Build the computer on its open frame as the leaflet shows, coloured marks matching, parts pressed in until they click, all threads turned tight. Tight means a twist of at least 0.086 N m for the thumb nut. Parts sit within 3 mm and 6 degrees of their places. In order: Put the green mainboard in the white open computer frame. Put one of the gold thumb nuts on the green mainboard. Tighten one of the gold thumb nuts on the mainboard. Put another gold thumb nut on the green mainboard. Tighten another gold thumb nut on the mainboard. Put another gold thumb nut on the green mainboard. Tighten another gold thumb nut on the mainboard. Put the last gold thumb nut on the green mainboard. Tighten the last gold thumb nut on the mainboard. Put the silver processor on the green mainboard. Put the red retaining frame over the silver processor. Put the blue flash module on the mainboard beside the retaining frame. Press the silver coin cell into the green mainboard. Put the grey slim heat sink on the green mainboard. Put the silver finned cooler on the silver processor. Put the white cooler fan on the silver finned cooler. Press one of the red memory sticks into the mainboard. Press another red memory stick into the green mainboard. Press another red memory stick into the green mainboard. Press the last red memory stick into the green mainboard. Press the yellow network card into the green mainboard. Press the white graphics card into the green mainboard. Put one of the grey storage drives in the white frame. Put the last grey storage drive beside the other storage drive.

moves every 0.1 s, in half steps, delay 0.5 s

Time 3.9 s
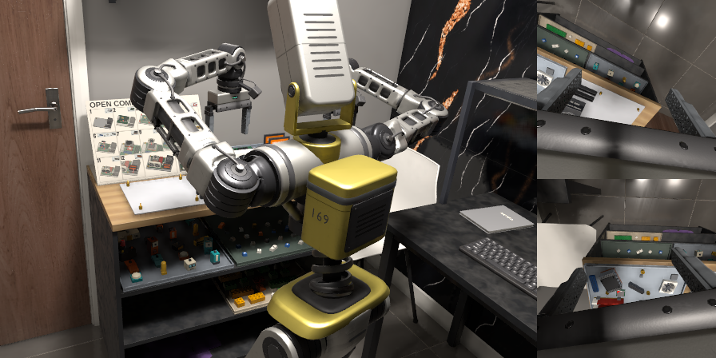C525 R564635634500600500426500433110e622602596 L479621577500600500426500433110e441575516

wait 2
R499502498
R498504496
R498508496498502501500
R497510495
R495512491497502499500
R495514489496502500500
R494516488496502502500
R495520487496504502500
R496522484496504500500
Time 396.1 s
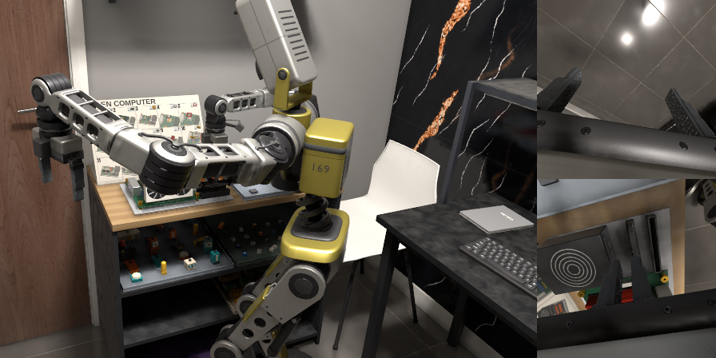C525 R465676652501600500545500411013e518622699 L397627494500600500578500438110e458596464

R548500599
R548500599500500500503
R546500600
R548500599e538490487
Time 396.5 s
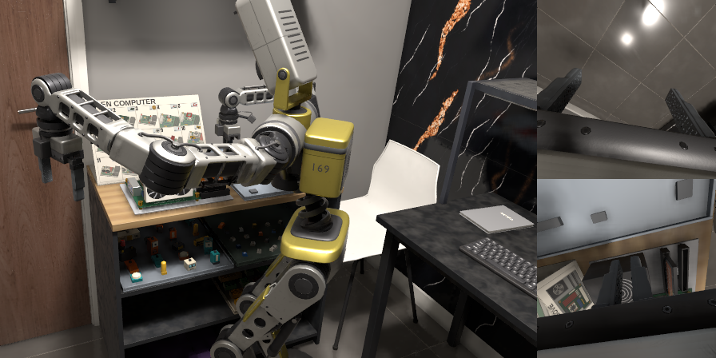C525 R475674675501600500545500411013e539616702 L397627494500600500578500438110e458596464

R549500601e532496488
R548500599
R548500599
R548500599502498499503
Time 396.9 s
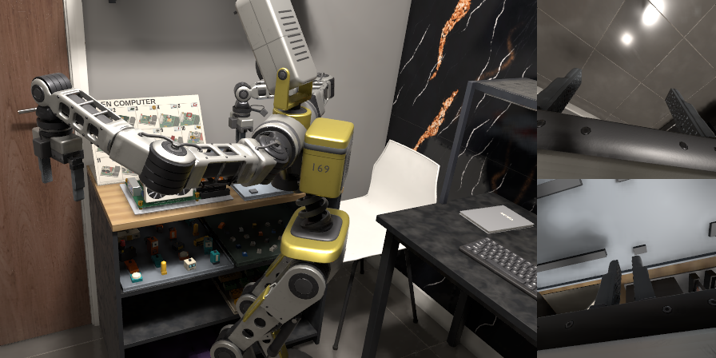C525 R486674697500600500545500410016e556611699 L397627494500600500578500438110e458596464

R546500600
R546500600
R546500600
R546502600
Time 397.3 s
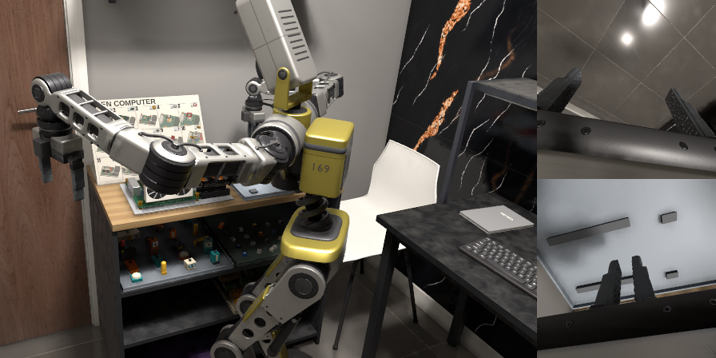C525 R495674716500600500545500410016e563609696 L397627494500600500578500438110e458596464

R545506596
R541510589
R533510573
R522508552
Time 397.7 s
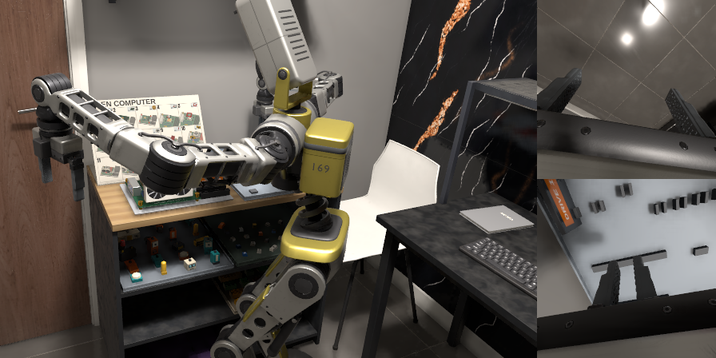C525 R507674741500600500545500411019e563609696 L397627494500600500578500438110e458596464

R511504526
hold
R498500501
hold
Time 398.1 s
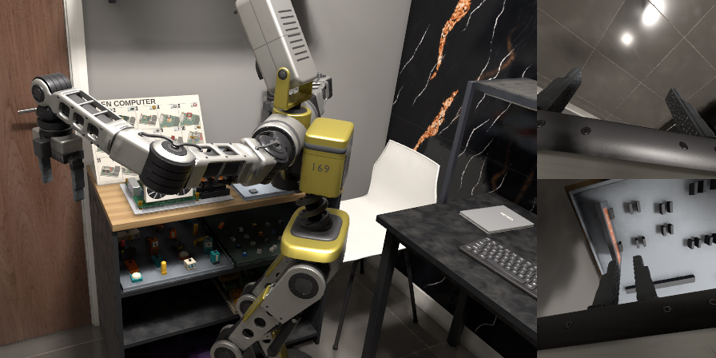C525 R517675761500600500545499411019e554612699 L397627494500600500578500438110e458596464

R498504501
R497516499
R499530498498502501500
R500536500
